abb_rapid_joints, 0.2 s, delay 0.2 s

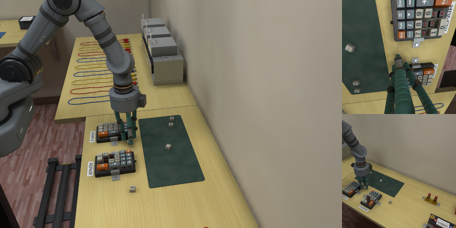R joints -48 60 35 121 -7 28 33, 482 54 24, 1 0 -100, -78 -63 0, 29. Torso joints 775. Base. Camera 486 -831 687, 14 83 -54, 98 -17 -1
MoveAbsJ [-48.4,59.8,34.7,120.7,-7.2,28.0,32.7], vmax, fine, tool0;
g_MoveTo 29.0;
Set_torso [775.2];
Set_base [0.0,0.0,0.0];

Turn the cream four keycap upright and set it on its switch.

MoveAbsJ [-48.5,59.8,36.0,120.5,-7.0,26.9,33.3], vmax, fine, tool0;
Set_base [0.0,0.1,0.0];
